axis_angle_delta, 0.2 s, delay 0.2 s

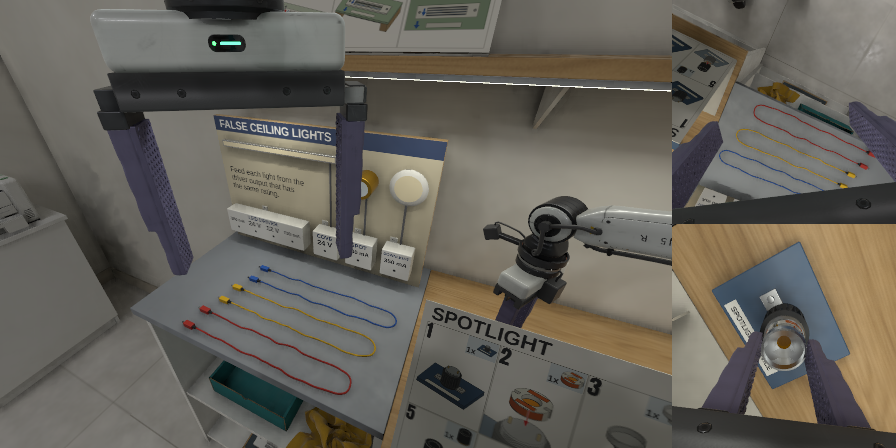R 482 -411 110, 0 0 -100, 37 -93 0, 44. L 372 13 444, 0 0 -100, 0 100 0, 128. Base. Camera 158 -14 595, 84 -14 -52, -16 -99 0

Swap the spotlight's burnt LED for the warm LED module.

right position: 0.0 -0.1 -0.2; gripper: 6.6
left position: 0.0 0.0 0.0
base: 0.0 0.0 0.0
